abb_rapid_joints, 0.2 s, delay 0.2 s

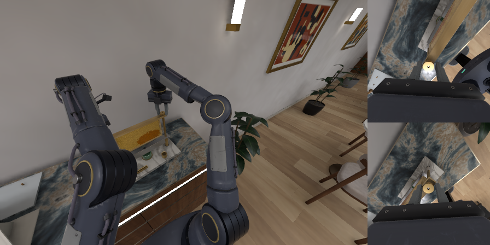R joints 7 39 36 49 -41 104 -123, 566 -233 299, 0 0 -100, -66 -75 0, 35. L joints -55 63 -90 52 47 105 115, 536 54 298, 0 0 -100, -86 -51 0, 35. Torso joints 583. Base. Camera 46 -46 686, 65 -40 -65, -53 -85 0
T_ROB_R: MoveAbsJ [6.9,39.1,36.0,48.9,-41.5,103.6,-122.9], vmax, fine, tool0;
T_ROB_R: g_MoveTo 34.7;
T_ROB_L: MoveAbsJ [-54.9,63.0,-89.9,52.3,47.0,104.8,114.7], vmax, fine, tool0;
T_ROB_L: g_MoveTo 35.2;
Set_torso [582.7];
Set_base [0.0,0.0,0.0];

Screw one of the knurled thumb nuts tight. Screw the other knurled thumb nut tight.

T_ROB_R: MoveAbsJ [7.0,39.0,36.0,49.1,-41.4,103.5,-122.9], vmax, fine, tool0;
T_ROB_R: g_MoveTo 13.7;
T_ROB_L: MoveAbsJ [-54.6,63.0,-89.8,51.8,47.0,105.0,114.8], vmax, fine, tool0;
T_ROB_L: g_MoveTo 14.2;
